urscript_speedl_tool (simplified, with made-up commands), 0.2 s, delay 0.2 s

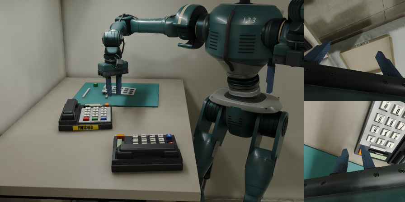R -146 402 1313, 1 100 0, -81 1 -59, 30. L 366 259 857, 0 100 0, 79 0 -61, 110. Base. Camera 497, 0 32 95, 100 -1 0

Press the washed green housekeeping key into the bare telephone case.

right: speedl(in_tool([-0.270, -0.020, -0.001, 0.00, 0.01, 0.83]), a=5)
right: rq_move(186)
left: speedl(in_tool([0.000, 0.000, 0.000, 0.00, 0.00, 0.00]), a=5)
left: rq_move(0)
set_base([0.000, 0.000, 0.00])
